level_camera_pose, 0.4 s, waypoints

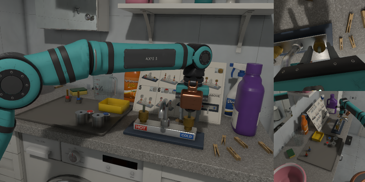R 206 288 727, 1 100 0, 96 0 -27, 47. Camera 381, 1 26 97, 100 -4 0
R552572432501600500596500473047

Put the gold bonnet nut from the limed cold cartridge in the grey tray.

R552572432500600500598500522029
